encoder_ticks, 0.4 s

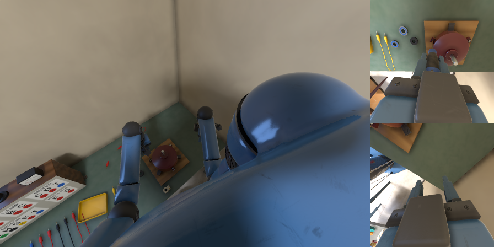R joints 31 -4 117 0 -113 -80, 352 -379 201, 0 0 -100, 75 -66 0, 52. L joints -35 22 85 0 -107 26, 478 -63 213, 0 0 -100, -16 -99 0, 30. Torso joints 817. Base. Camera 86 -44 951, 44 -35 -83, -62 -78 0
2401,2000,3377,2048,768,1137,52,1650,2300,3013,2049,833,2343,30,817,0,0,2048

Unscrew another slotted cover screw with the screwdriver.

2401,2000,3376,2048,767,1137,52,1648,2302,3007,2051,836,2973,20,817,0,0,2048
